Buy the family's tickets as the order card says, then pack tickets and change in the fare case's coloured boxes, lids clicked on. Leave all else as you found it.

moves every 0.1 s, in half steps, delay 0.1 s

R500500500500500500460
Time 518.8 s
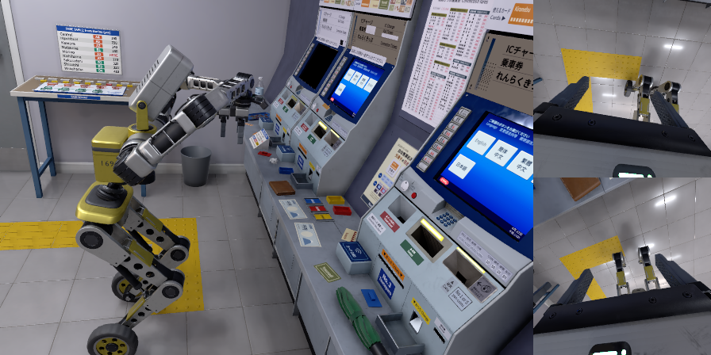C526 R490627587500600500509500400110e460584523 L466652668500600500509500400110e400604696

R500504492500498500460
R499512478502494498460
R498522453501488496460
R498532431503480493460
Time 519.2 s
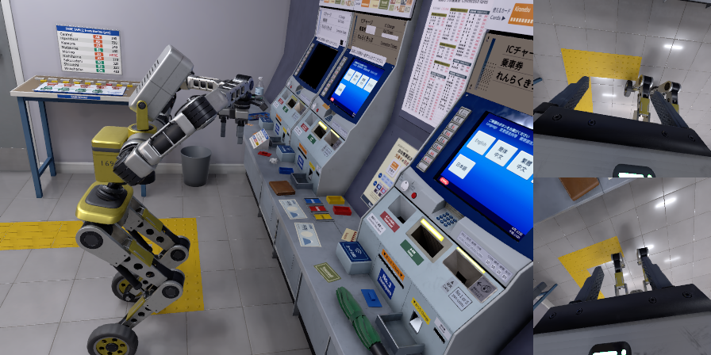C526 R489629584501600501512501401054e460584520 L466652668500600500509500400110e400604696

R497538419504476491488
R496540415504476491500e489514400
R496540415502476491500e484518403
R498540415502476491500e482528406
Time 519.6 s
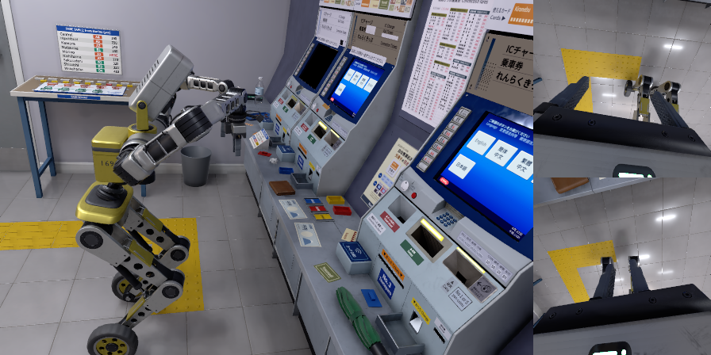C526 R489636569507600504527502404027e459587500 L466652668500600500509500400110e400604696

R498542415502476491500e478538406
R496542415502476491500e472544408
R496540415502478491500e469548411
R496540415502478491500e464552416
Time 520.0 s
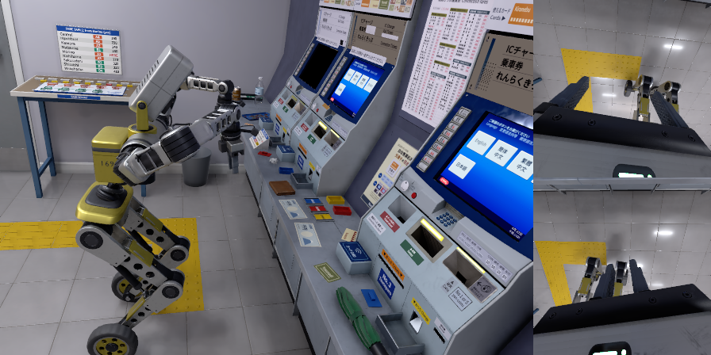C526 R488646548514599508546501411027e454595479 L466652668500600500509500400110e400604696

R498534431503480493500
R498522451501486496500
R499512474500492498500
R500504490
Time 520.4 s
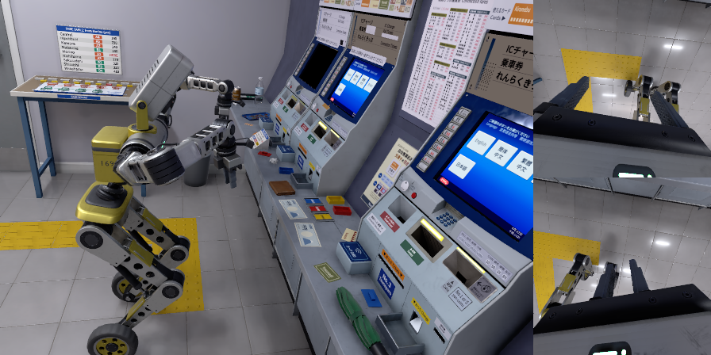C526 R487652535517598512557500418027e447605464 L466652668500600500509500400110e400604696

hold
R500500500
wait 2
L500500502
L499498504500498498500
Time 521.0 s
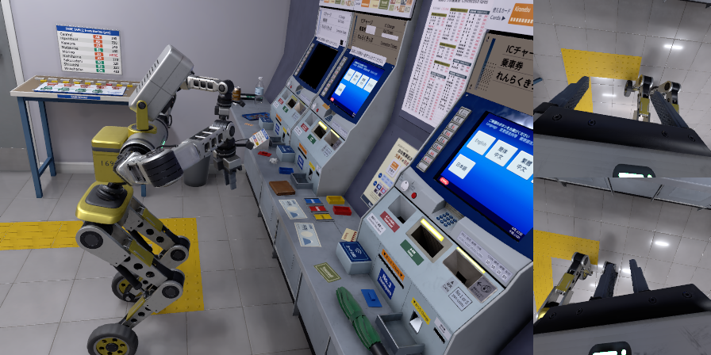C526 R487652534517598512558500418027e447606463 L466652668500600500509500400110e400604696

L500498508499496496500
L500498510499494496500
L501498514499492494500e486506503
L499496516498492492500e482508502
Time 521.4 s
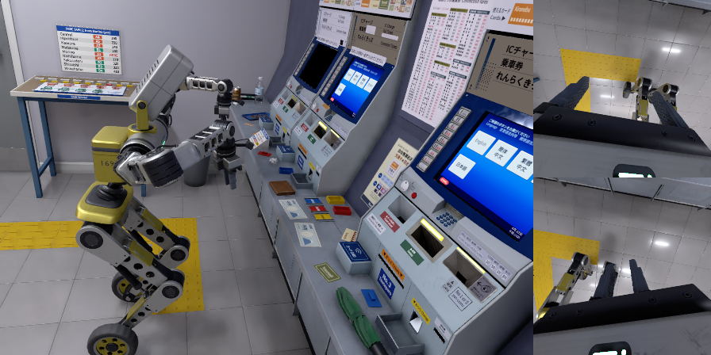C526 R487652534517598512558500418027e447606463 L466652670503600499512499401110e399606697

L499496516498492492500e480512504
L502496518498490492500e483514506
L502496520496488491500e481520508
L502498520496488489500e479526508
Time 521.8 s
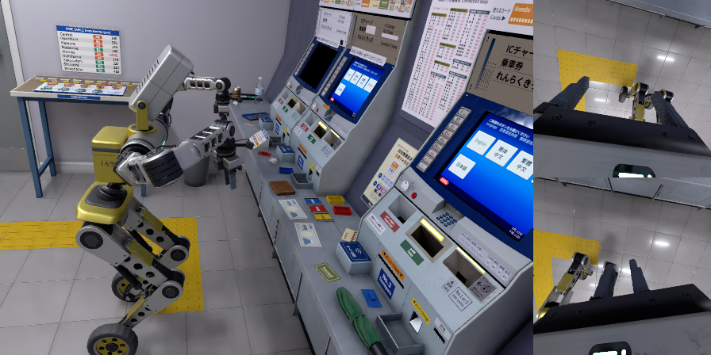C526 R487652534517598512558500418027e447606463 L467651674509600498519496402110e395608698

L502498520496488489500e481528508
L504498520496488489500e484530510
L506500519494488489500e486532509
L510502516493488487500e488536509
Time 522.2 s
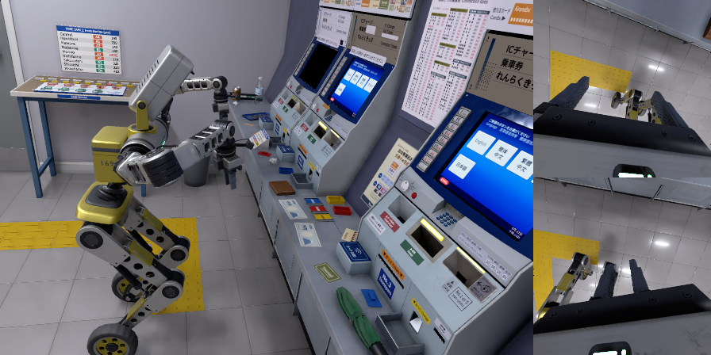C526 R487652534517598512558500418027e447606463 L467650678518598495527490404110e391615700

L513502514493490487500
L514500509493490487500
L518500506493490487500e500540508
L523498501493492485500e508544509
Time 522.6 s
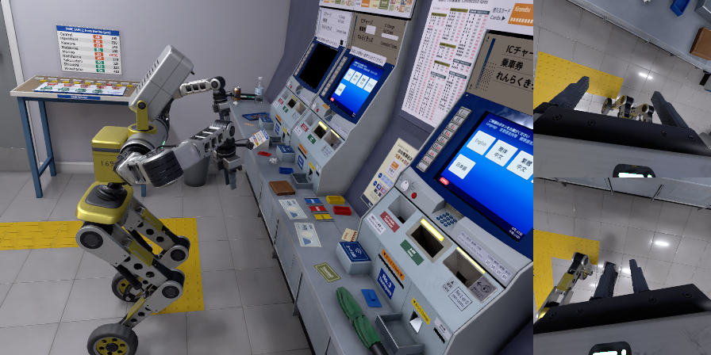C526 R487652534517598512558500418027e447606463 L470651681528596492534482408110e389622701

L528498498493494485500e514540507
L531496493495496485500e520536508
L534492489495498487500e526534505
L537488482495498487500
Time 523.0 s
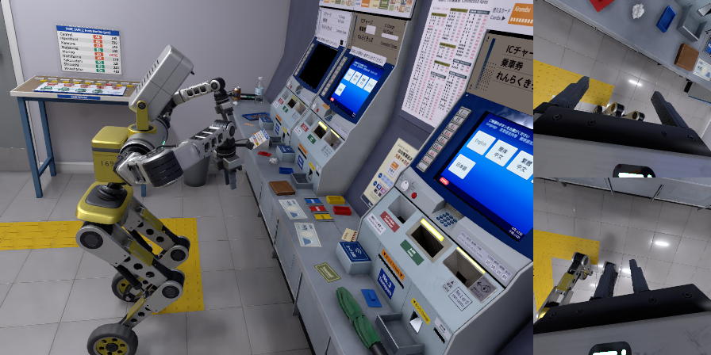C526 R487652534517598512558500418027e447606463 L476650680539591488535474410110e392631703

L539484480497500486500e533526501
Re498498500 L542478475499502484500e537516500
L543474471501502484500e539510502
Re498500500 L546464466503502483500e547502498
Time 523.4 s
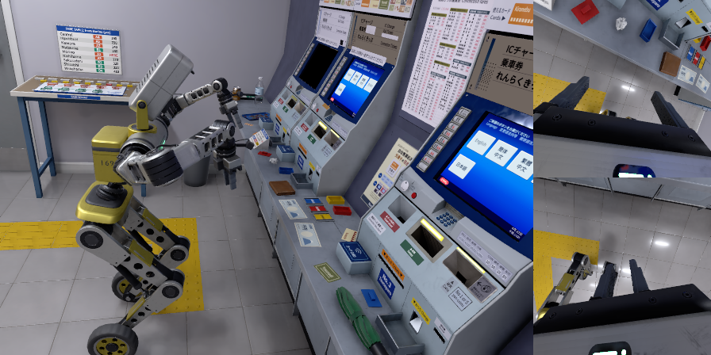C526 R487652534517598512557500418027e446605463 L483647676546587486532469411110e399636703

L544462464503502485500e548496496
Re498498500 L540458465505502485500e544488495
L537456464509504484500e539480492
L535450462511504483500e541472489
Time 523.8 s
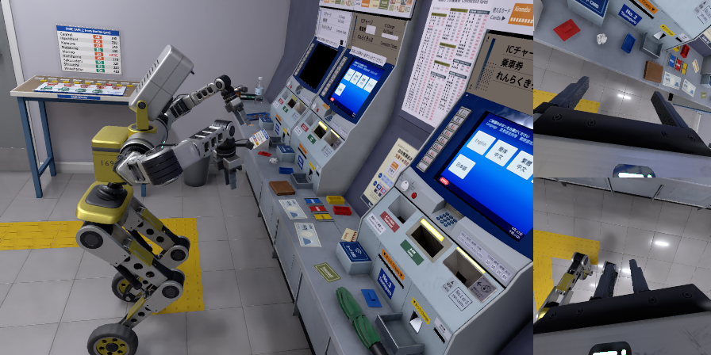C526 R487652534517598512558500418027e446605463 L494638667557581488526468409110e410636702

L533448460511504483500e537470490
L529446463511502483500e534468489
L524444466513500483500e530464488
L520444467515500485500e526458486
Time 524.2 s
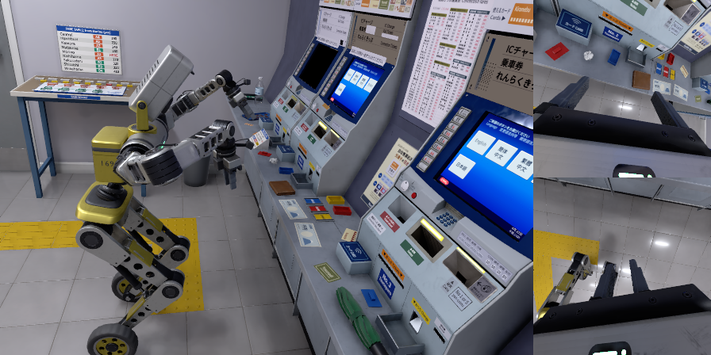C526 R487652534517598512558500418027e446605463 L500628660566575493521472406110e418629700

L516442470515500485500e519454486
L513442473515498485500e517454484
L509444476515498485500e513454483
L508448478515496485500e505454485
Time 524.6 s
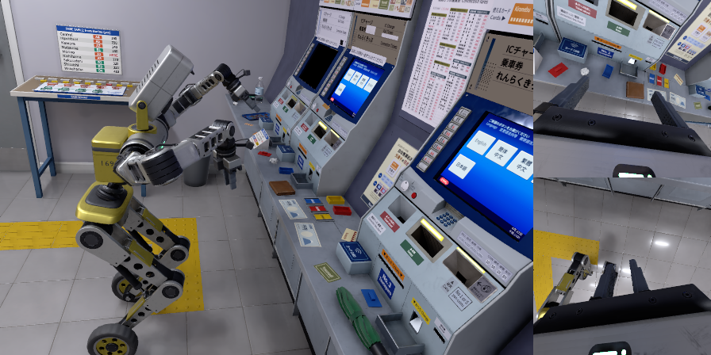C526 R487652534517598512558500418027e446605463 L504616653574567501519481404110e423620697

L505448483515496485500e501456485
L501450484515496485500e499460486
L499454486513496485500e497462484
L499458488512496487500e495464485
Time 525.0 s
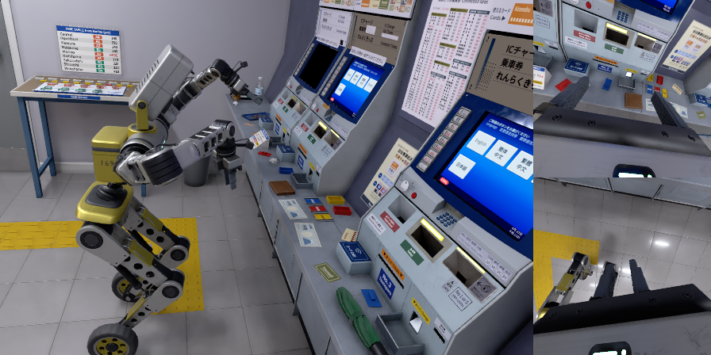C526 R487652534517598512558500418027e446605463 L505603649582556512521491403110e424610693

L498460490512496487500e493468487
L496464493510494490500e493470487
L495468495508496490500e493474487
L495472497507496492500e492480491
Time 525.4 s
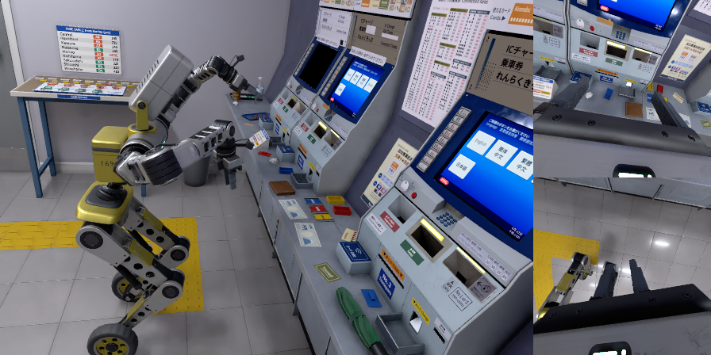C526 R487652534517598512558500418027e446605463 L504596647585549519523496403110e422603690

L497478496507498492500e494484493
L497484496505498495500e495488495
L498490498504498497500e497492495
L500494500e497494496
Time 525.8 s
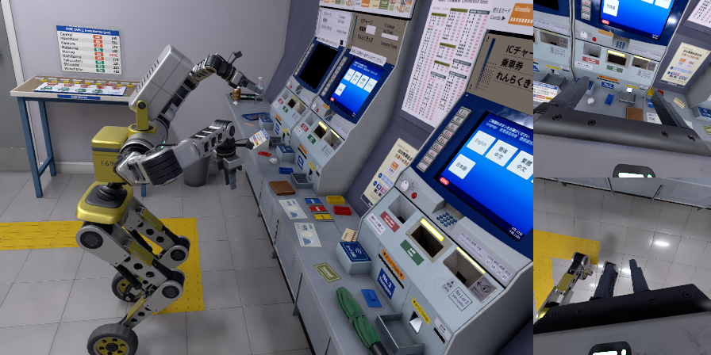C526 R487652534517598512558500418027e446605463 L503590646587543523525500403110e421599689

hold
hold
hold
B500500501
B500500507
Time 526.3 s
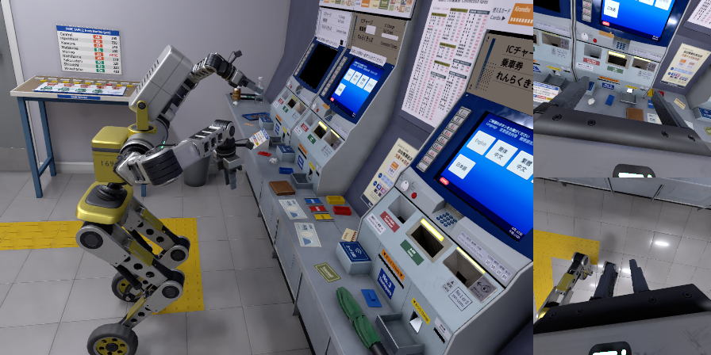C526 R487652534517598512558500418027e446605463 L503590646587543523526500403110e421598688

B499500517
B498500529
R500500502 L496500503 B498500539
B498500549
